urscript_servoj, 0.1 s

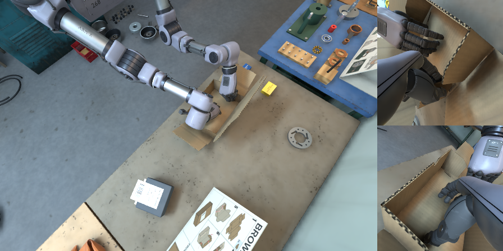R joints 46 -18 43 24 -89 -89, 579 10 16, 2 0 -100, -20 98 -1, 80, tips 16 1 124, 25 98 125, 5 94 124, -15 95 122, -37 91 108. L joints 22 -10 87 11 -77 -91, 608 171 36, 49 29 -82, -20 96 22, 0, tips 14 -40 124, 21 -53 124, 5 -50 123, -12 -42 56, -28 -40 51. Torso joints 457. Base. Camera 783 -271 802, -28 22 -93, 71 70 -5
servoj([0.8048, -0.3149, 0.7521, 0.4242, -1.5494, -1.5590]) # right
rq_move(43) # right
set_thumb([0.016, 0.001, 0.124]) # right
set_index([0.025, 0.098, 0.125]) # right
set_middle([0.005, 0.094, 0.124]) # right
set_ring([-0.015, 0.095, 0.122]) # right
set_little([-0.037, 0.091, 0.108]) # right
servoj([0.3757, -0.1688, 1.5254, 0.1919, -1.3384, -1.5875]) # left
rq_move(255) # left
set_thumb([0.014, -0.040, 0.124]) # left
set_index([0.021, -0.053, 0.124]) # left
set_middle([0.005, -0.050, 0.123]) # left
set_ring([-0.012, -0.042, 0.056]) # left
set_little([-0.028, -0.040, 0.051]) # left
set_torso([0.457])
set_base([0.000, 0.000, 0.0000])

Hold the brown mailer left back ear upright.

servoj([0.7813, -0.3239, 0.7418, 0.3730, -1.5125, -1.5545]) # right
rq_move(49) # right
set_thumb([0.015, 0.001, 0.124]) # right
set_index([0.025, 0.093, 0.126]) # right
set_middle([0.005, 0.093, 0.125]) # right
set_little([-0.038, 0.093, 0.107]) # right
servoj([0.3761, -0.1615, 1.5046, 0.1953, -1.3392, -1.5852]) # left
rq_move(254) # left
set_thumb([0.016, -0.055, 0.119]) # left
set_index([0.022, -0.063, 0.126]) # left
set_middle([0.005, -0.040, 0.116]) # left
set_little([-0.027, -0.039, 0.051]) # left
set_torso([0.455])
